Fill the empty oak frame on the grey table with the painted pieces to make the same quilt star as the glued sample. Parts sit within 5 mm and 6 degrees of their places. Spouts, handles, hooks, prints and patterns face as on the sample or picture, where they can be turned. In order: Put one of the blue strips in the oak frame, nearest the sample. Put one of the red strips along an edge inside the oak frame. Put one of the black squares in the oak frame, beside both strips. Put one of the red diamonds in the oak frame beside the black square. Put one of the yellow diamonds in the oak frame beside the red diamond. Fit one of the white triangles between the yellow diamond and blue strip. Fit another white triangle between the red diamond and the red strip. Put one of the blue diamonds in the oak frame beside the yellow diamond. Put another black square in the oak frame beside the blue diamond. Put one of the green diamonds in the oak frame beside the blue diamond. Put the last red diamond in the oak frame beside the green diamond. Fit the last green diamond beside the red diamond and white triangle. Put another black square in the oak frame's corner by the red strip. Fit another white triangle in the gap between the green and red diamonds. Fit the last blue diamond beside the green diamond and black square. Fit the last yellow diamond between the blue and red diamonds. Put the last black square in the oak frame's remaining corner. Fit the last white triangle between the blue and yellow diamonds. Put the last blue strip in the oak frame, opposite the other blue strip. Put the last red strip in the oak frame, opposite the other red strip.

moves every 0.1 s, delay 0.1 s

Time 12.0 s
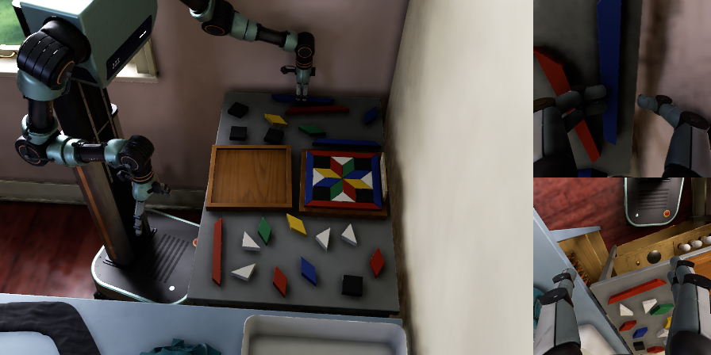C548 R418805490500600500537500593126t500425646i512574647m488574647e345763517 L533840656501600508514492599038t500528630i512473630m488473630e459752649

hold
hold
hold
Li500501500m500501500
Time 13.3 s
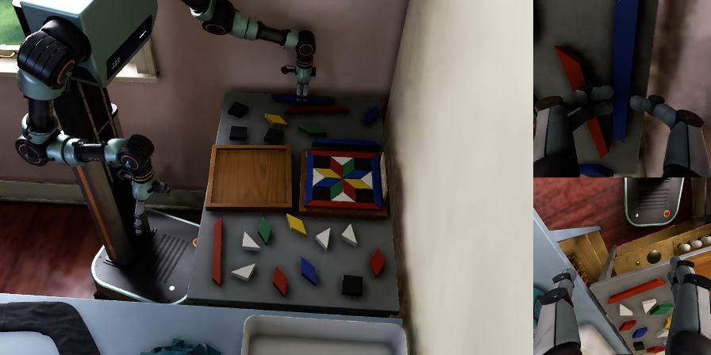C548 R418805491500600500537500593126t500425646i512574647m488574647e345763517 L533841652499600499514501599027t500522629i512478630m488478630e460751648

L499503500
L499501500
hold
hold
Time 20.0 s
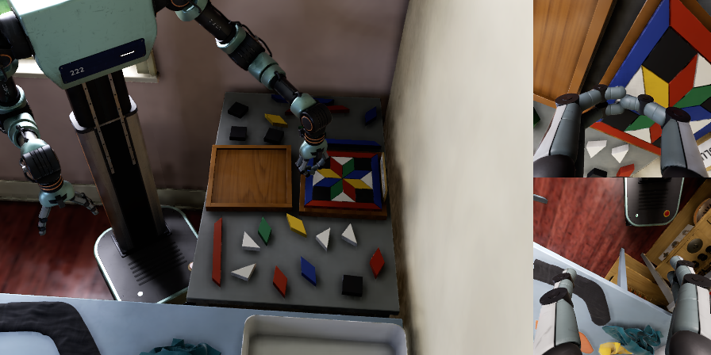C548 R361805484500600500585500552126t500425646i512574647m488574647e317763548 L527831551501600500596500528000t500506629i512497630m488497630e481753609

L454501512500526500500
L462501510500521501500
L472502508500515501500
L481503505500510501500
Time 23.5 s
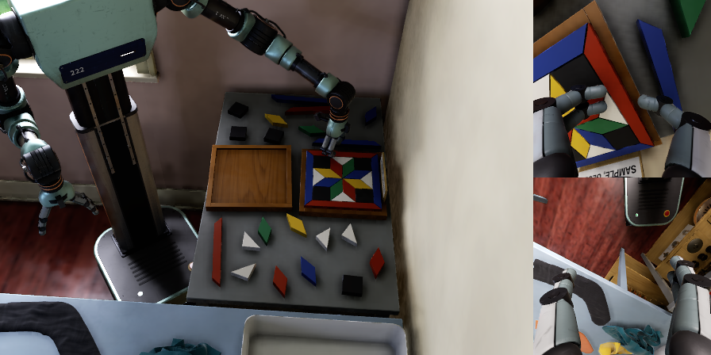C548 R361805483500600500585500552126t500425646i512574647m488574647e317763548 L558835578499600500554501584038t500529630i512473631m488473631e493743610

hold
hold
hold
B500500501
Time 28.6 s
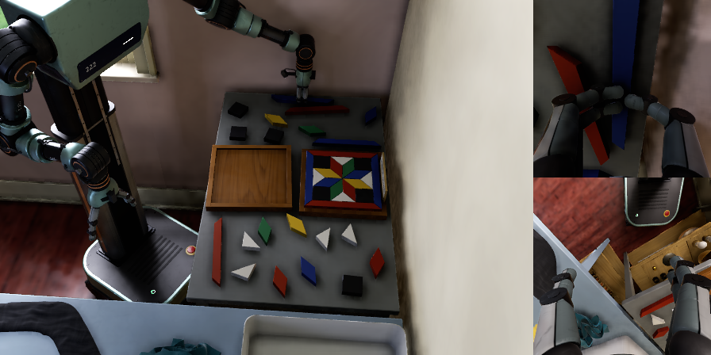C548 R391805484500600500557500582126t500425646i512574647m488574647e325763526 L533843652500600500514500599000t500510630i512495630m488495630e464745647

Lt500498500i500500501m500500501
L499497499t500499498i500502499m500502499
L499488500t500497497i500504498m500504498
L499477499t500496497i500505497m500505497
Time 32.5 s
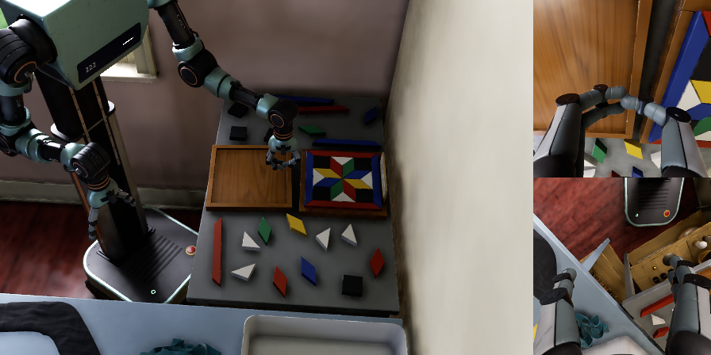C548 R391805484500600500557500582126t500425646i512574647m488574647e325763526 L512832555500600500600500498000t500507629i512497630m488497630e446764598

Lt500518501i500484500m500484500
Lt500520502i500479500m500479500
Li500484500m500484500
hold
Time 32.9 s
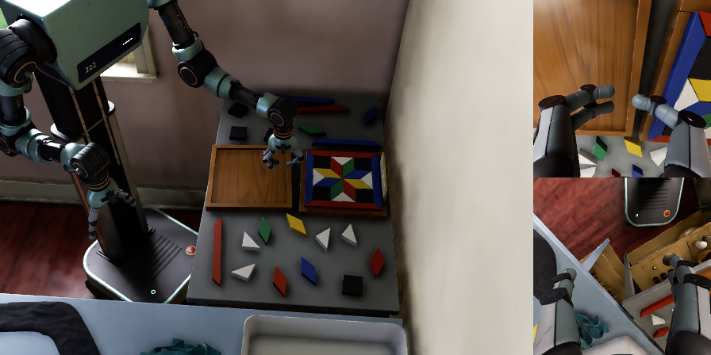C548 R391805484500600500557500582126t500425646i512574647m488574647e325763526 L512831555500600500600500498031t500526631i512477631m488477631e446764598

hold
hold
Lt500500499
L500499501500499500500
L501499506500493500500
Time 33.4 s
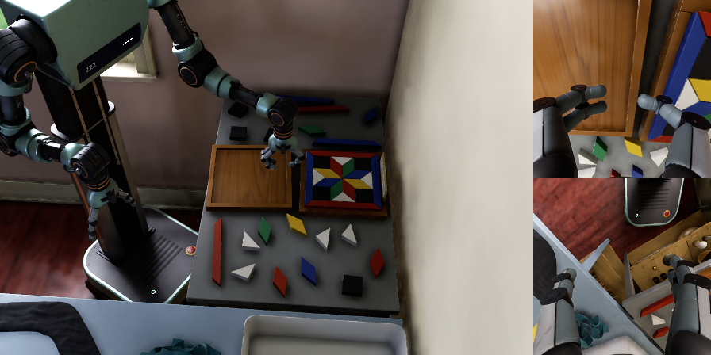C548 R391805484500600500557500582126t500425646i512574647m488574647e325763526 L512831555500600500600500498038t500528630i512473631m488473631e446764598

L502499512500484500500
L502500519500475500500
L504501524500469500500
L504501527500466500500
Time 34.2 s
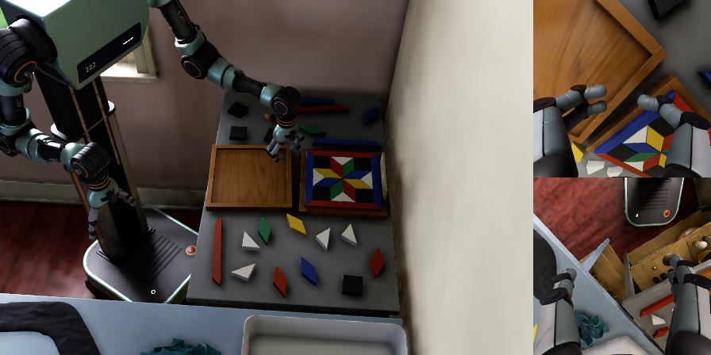C548 R391805484500600500557500582126t500425646i512574647m488574647e325763526 L515832571500600500575500567038t500528630i512473631m488473631e448764612

L504501526500465500500
L505500527500464500500
L505501527500464500500
L505501526500464500500
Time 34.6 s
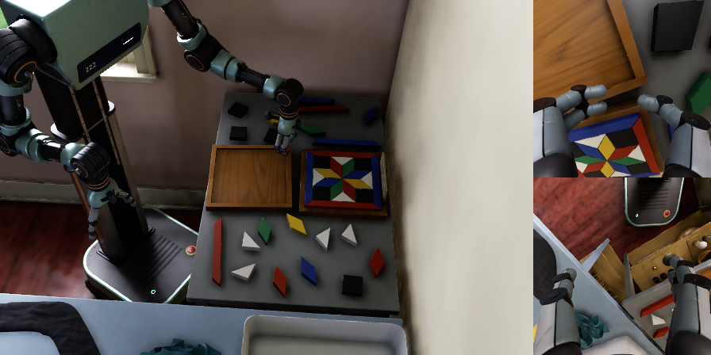C548 R391805484500600500557500582126t500425646i512574647m488574647e325763526 L518833581500600500534500594038t500528630i512473631m488473631e449763621

L504501526500465500500
L504501526500465500500
L504500526501465500500
L505499526500465500500
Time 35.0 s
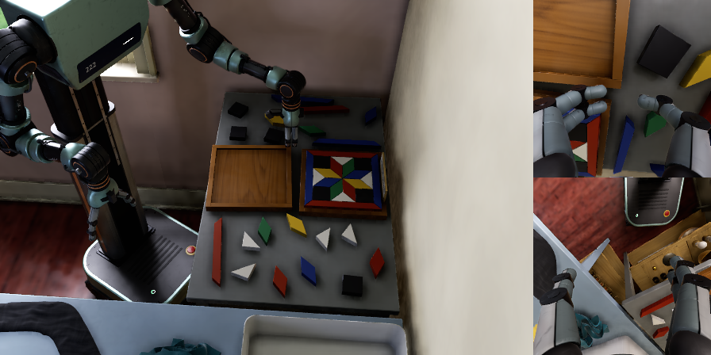C548 R391805484500600500557500582126t500425646i512574647m488574647e325763526 L520833592500600500484500599038t500528630i512473631m488473631e451761629

L505499525500465500500
L505499526500465500500
L504499525500465500500
L504499526500465500500
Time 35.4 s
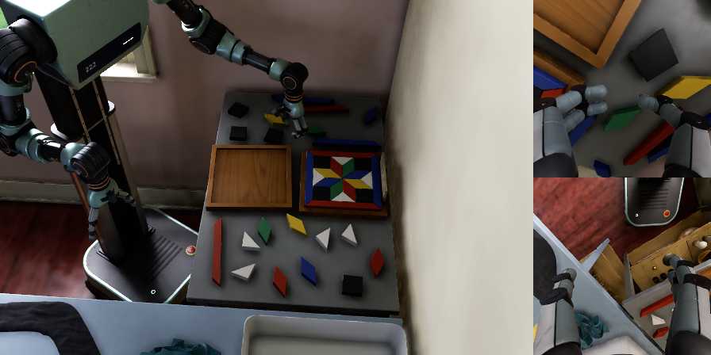C548 R391805484500600500557500582126t500425646i512574647m488574647e325763526 L522833602500600500439500580038t500528630i512473631m488473631e452758637

L504499526500465500500
L504499526500465500500
L504499525500465500500
L504499525500465500500
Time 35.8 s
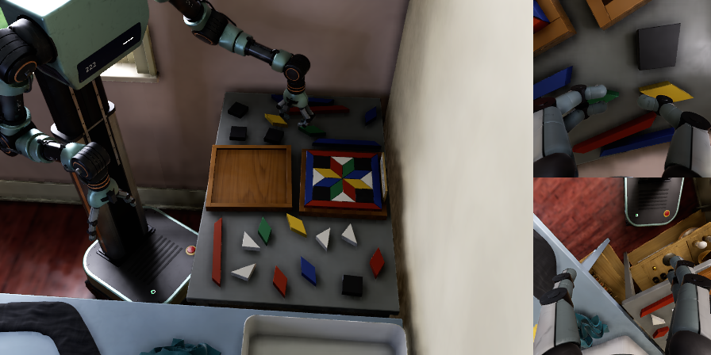C548 R391805484500600500557500582126t500425646i512574647m488574647e325763526 L524834613500600500409500541038t500528630i512473631m488473631e454754643

L504499525500465499500
L504500526501465500500
L504500526501466500500
L504499525500465500500
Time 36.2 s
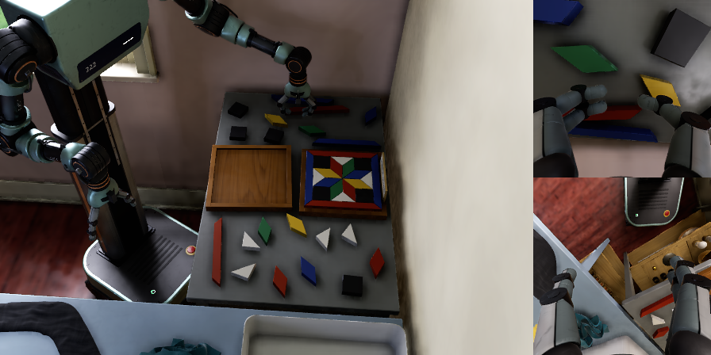C548 R391805484500600500557500582126t500425646i512574647m488574647e325763526 L527834623500600500400500492038t500528630i512473631m488473631e455750648

L504499525500465499500
L505500526500464500500
L504500525500465500500
L505499526500465500500
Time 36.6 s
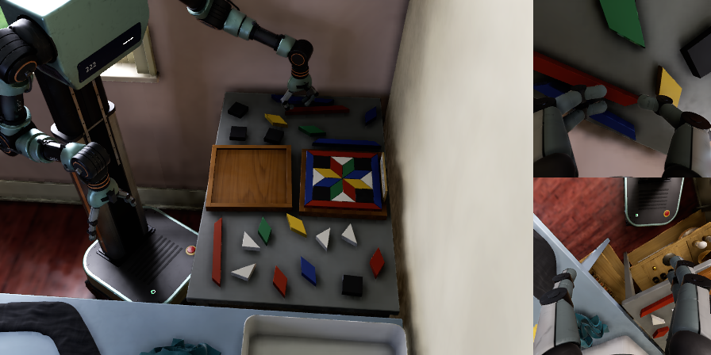C548 R391805484500600500557500582126t500425646i512574647m488574647e325763526 L529834634500600500416499446038t500528630i512473631m488473631e457747652

L504500526500465500500
L505500526500465499500
L504500524501466500500
L503502522501469500500
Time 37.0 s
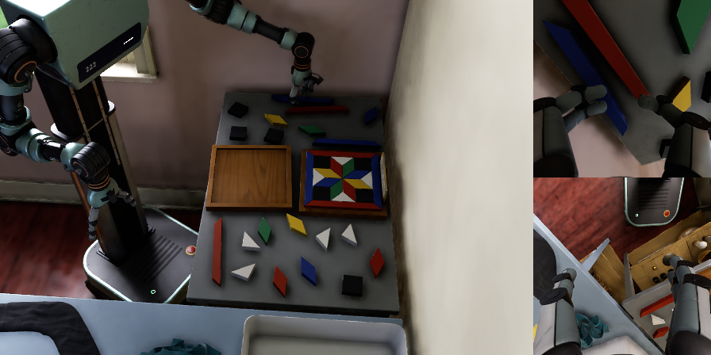C548 R391805484500600500557500582126t500425646i512574647m488574647e325763526 L531835644500600500451500413038t500528630i512473631m488473631e459744654

L503504518500473500500
L501506513500481499500
L501505508500489499500
L499503504500495500500
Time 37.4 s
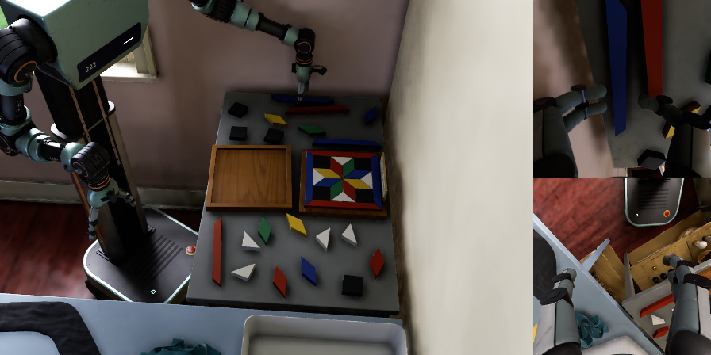C548 R391805484500600500557500582126t500425646i512574647m488574647e325763526 L533837651500600500483500401038t500528630i512473631m488473631e461744653

hold
hold
hold
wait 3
L499498499
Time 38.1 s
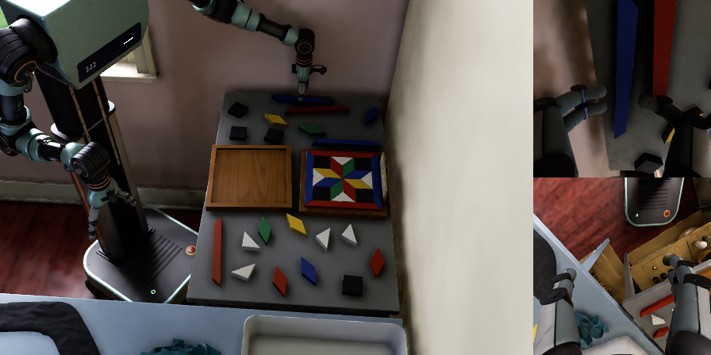C548 R391805484500600500557500582126t500425646i512574647m488574647e325763526 L533838652500600500486499401038t500528630i512473631m488473631e461744652

hold
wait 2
L500502500t500498500i500501500m500501500
L501506499501500500500t500496499i500503499m500503499
L501506499t500499500i500501500m500501500
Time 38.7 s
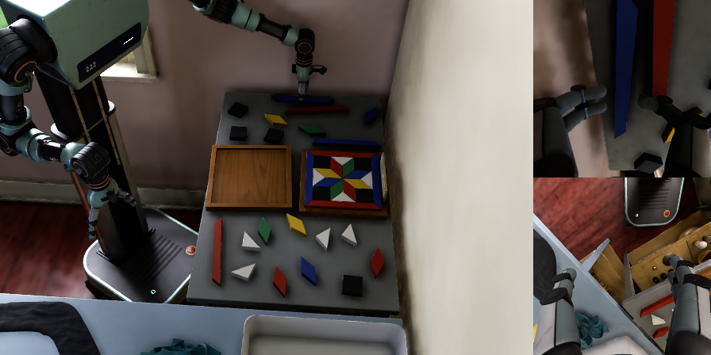C548 R391805484500600500557500582126t500425646i512574647m488574647e325763526 L533838652500600500486500401037t500527630i512473631m488473631e462744650

Lt500498499i500502499m500502499
L499504500t500499500i500502500m500502500
L499508500t500500499i500501500m500501500
L498508499t500498499i500503499m500503499
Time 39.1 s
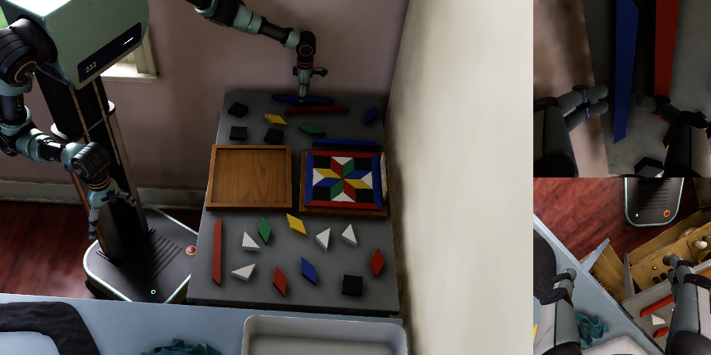C548 R391805484500600500557500582126t500425646i512574647m488574647e325763526 L533841651500600500486500401032t500525629i512476630m488476630e464745647

L499503499t500501500i500501500m500501500
Lt500498500i500502500m500502500
L499499500t500500501i500499501m500499501
hold
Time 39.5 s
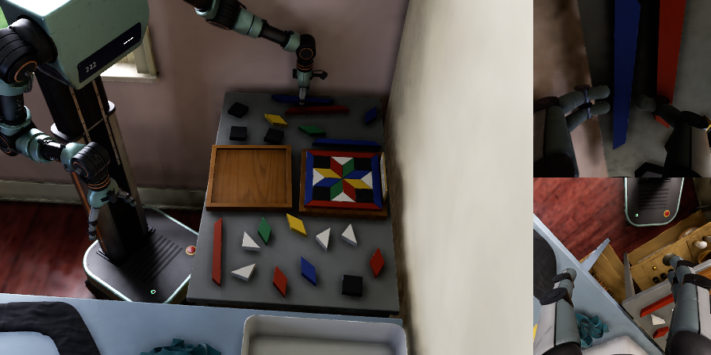C548 R391805484500600500557500582126t500425646i512574647m488574647e325763526 L533843651500600500486500401031t500525629i512476631m488476631e464745646

hold
Lt500496500i500504500m500504500
Lt500495500i500505500m500505500
Li500505500m500505500
Lt500497500i500505500m500505500
Lt500498500i500505500m500505500
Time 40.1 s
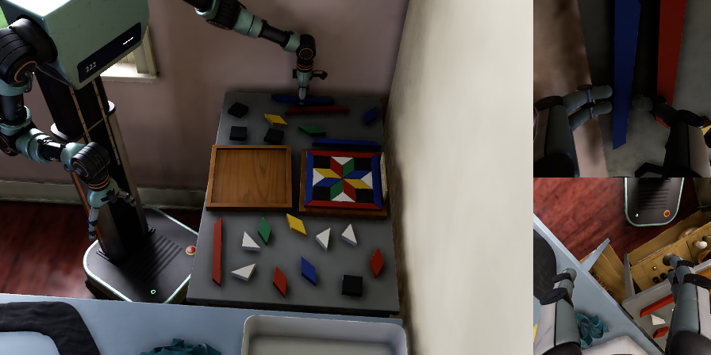C548 R391805484500600500557500582126t500425646i512574647m488574647e325763526 L534843651500600500486500401022t500520629i512481631m488481631e464746646

Lt500498500i500505500m500505500
Lt500497500i500505500m500505500
Lt500496500i500499500m500505500
Lt500496500i500498500m500505500
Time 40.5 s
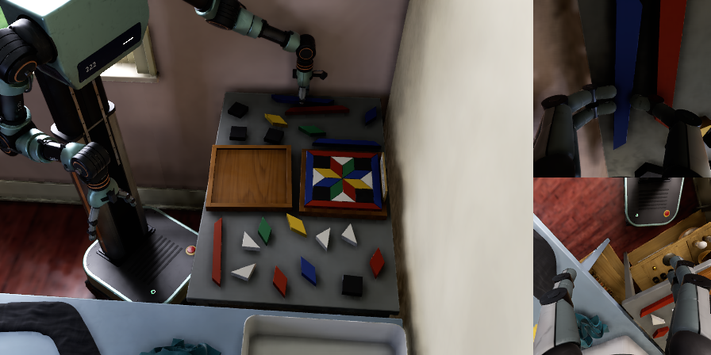C548 R391805484500600500557500582126t500425646i512574647m488574647e325763526 L533843651500600500486500401014t500517629i512486631m488487631e464745646

Lt500496500i500498500m500505500
Lt500496500m500505500
Lt500496500m500505500
Lt500496500m500505500
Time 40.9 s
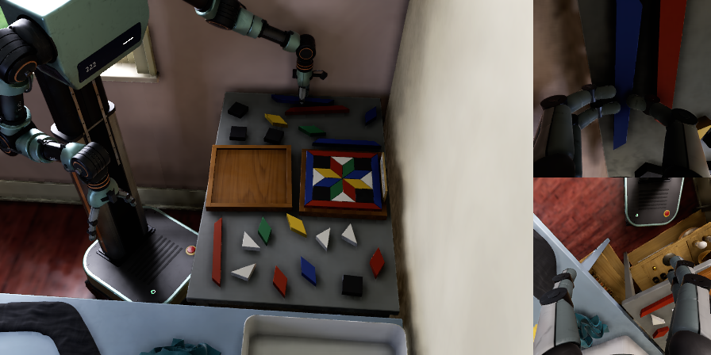C548 R391805484500600500557500582126t500425646i512574647m488574647e325763526 L533843651500600500486500401007t500513630i512484631m488492631e464745646

Lt500496500m500503500
Lt500496500
Lt500496500
Lt500501500i500501500m500501500
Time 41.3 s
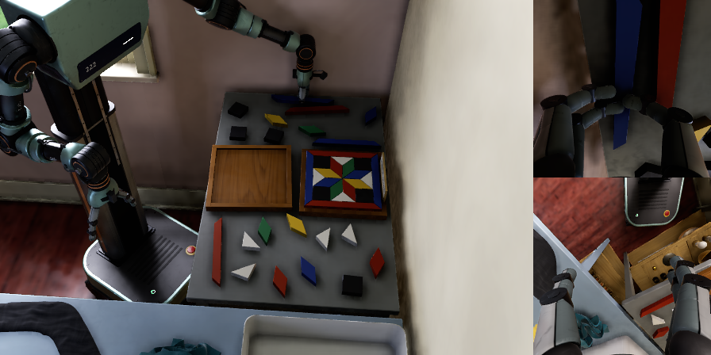C548 R391805484500600500557500582126t500425646i512574647m488574647e325763526 L533843651500600500486500401001t500508630i512484631m488496631e464745646

Lt500499499i500503499m500502499
Lt500497497i500505498m500504498
Li500505498
L499497500m500503498
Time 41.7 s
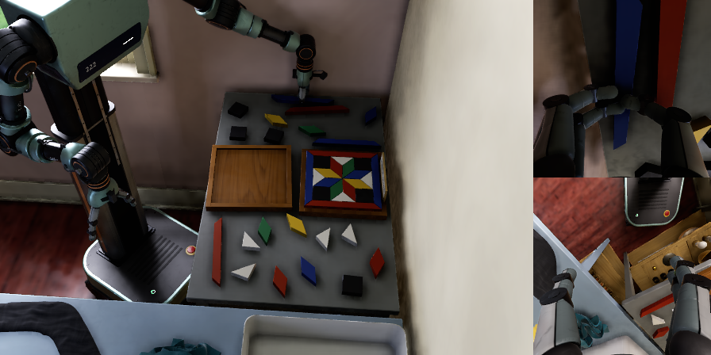C548 R391805484500600500557500582126t500425646i512574647m488574647e325763526 L533843651500600500486500401000t500506628i512488629m488497630e464745646

L499487500t500497498
L499476500t500497499
L498471495500502499500i500501500
L496473489500505500500
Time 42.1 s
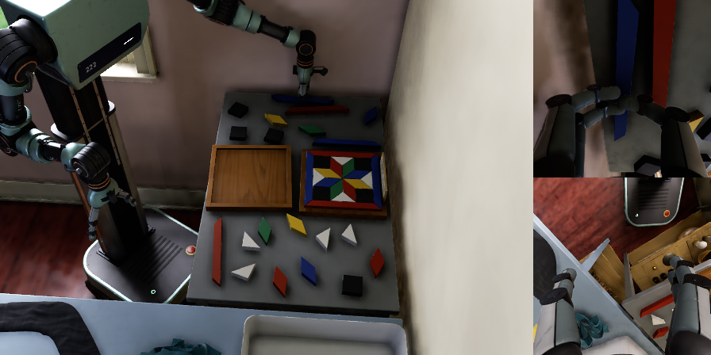C548 R391805484500600500557500582126t500425646i512574647m488574647e325763526 L534836651500600501485501401000t500505628i512490629m488498630e461743653

L493482476499510500500t500499500i500500501m500501500
L491491463499516500500t500501500i500498501m500500501
L488496450500521500500m500501500
L487496443500524500500m500501499
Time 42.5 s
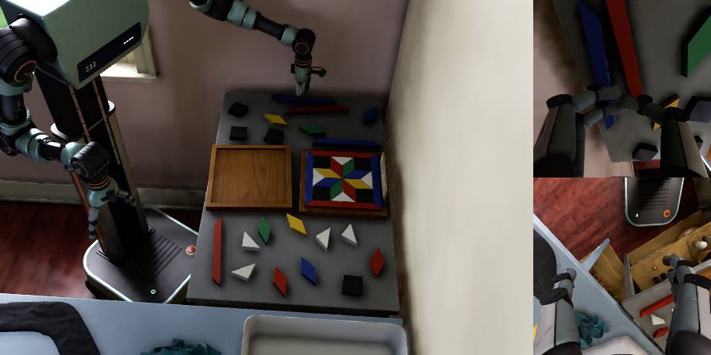C548 R391805484500600500557500582126t500425646i512574647m488574647e325763526 L531831637500600500465500406000t500506628i512489630m488497631e458745654

L486497439500525500500
L486497439500526500500t500499500
L487497440500526500500
L487498440500526500500
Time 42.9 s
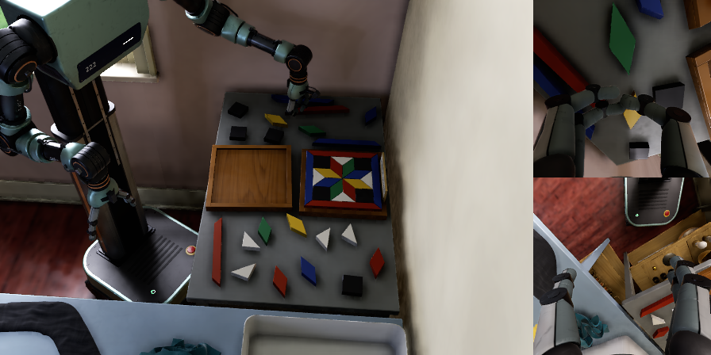C548 R391805484500600500557500582126t500425646i512574647m488574647e325763526 L525830613501600500434501425000t500506628i512488630m488497630e454753644

L487499439500526500500
L487499440500526500500
L486500439499526500500
L486500439499526500500
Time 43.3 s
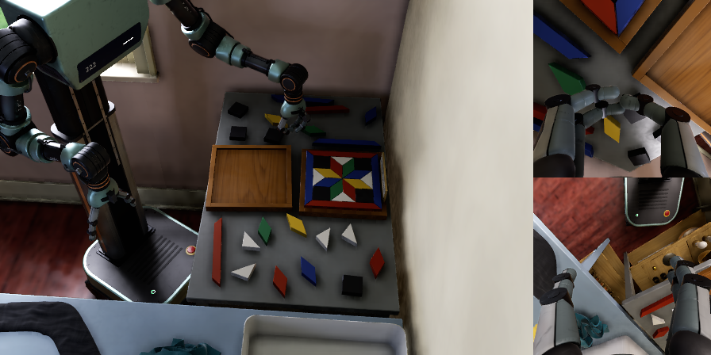C548 R391805484500600500557500582126t500425646i512574647m488574647e325763526 L520830588501600500411500454000t500506629i512488630m488497630e451761626

L486501439500526500500
L487501442500525500500
L488501448500523500500
L490501456500520500500
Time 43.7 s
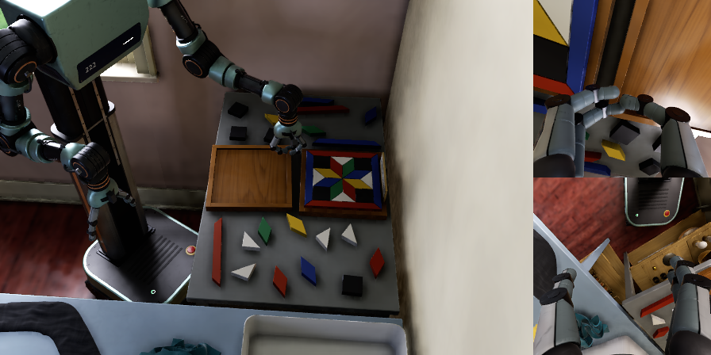C548 R391805484500600500557500582126t500425646i512574647m488574647e325763526 L515831564500600500401500488000t500506629i512488630m488497630e448764606

L492501469500514500500
L495502481500508500500
L497501492
hold
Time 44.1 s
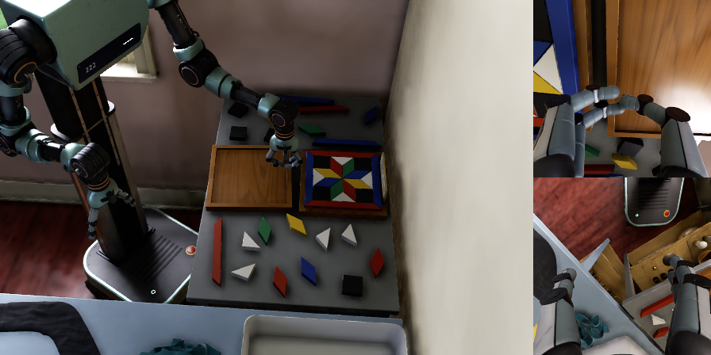C548 R391805484500600500557500582126t500425646i512574647m488574647e325763526 L513832554500600500400500502000t500506629i512488630m488497630e447763598

hold
hold
hold
L500499500500501500500
hold
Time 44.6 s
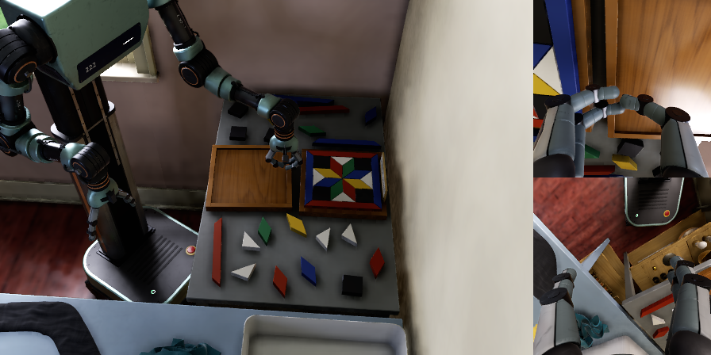C548 R391805484500600500557500582126t500425646i512574647m488574647e325763526 L513832554500600500400500502000t500506629i512488630m488497630e447763598

L499498500t500502500i500499500m500498500
L499496501t500510502i500493501m500489501
L499496501t500519501i500487501m500484500
Lt500520502i500486501m500479501
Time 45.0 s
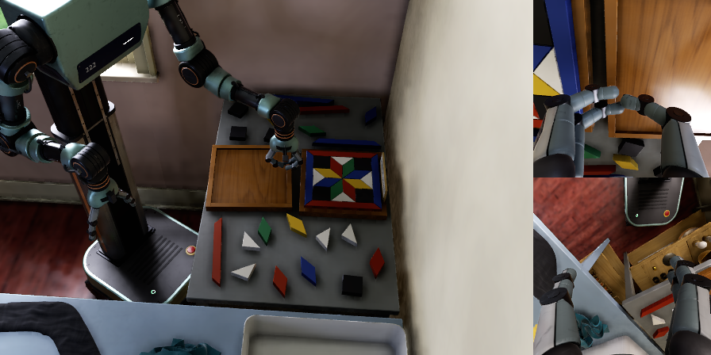C548 R391805484500600500557500582126t500425646i512574647m488574647e325763526 L513831554500600500400500503005t500511630i512485630m488492630e447763598

Li500490500m500484500
hold
hold
L499498500t500501500
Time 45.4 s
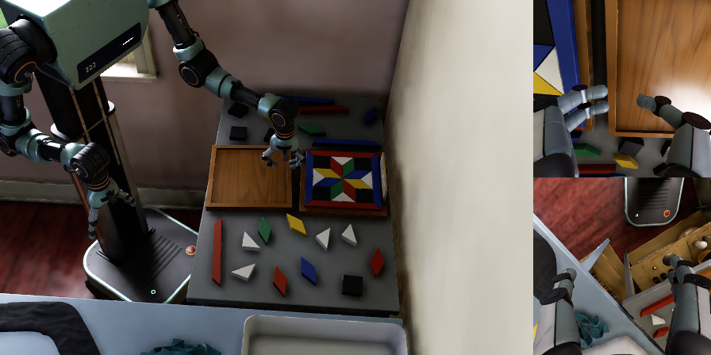C548 R391805484500600500557500582126t500425646i512574647m488574647e325763526 L513831554500600500400500503037t500528631i512474631m488474631e447763598

Lt500500499
hold
L501500508500496500500
L503501521500491500500
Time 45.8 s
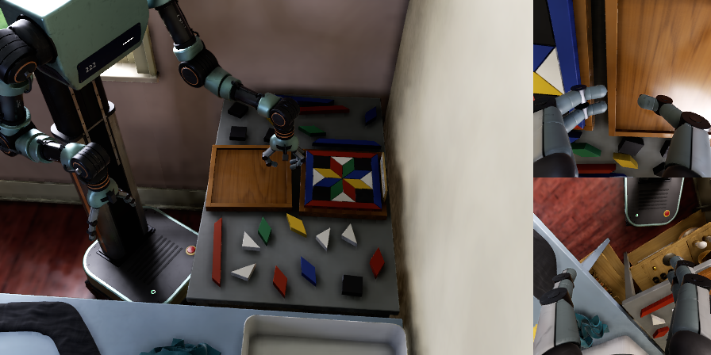C548 R391805484500600500557500582126t500425646i512574647m488574647e325763526 L513831554500600500400500502038t500528630i512473631m488473631e447763599

L507502538500484500500
L510503553500478500500
L512503562500474500500
L512504566500473500500
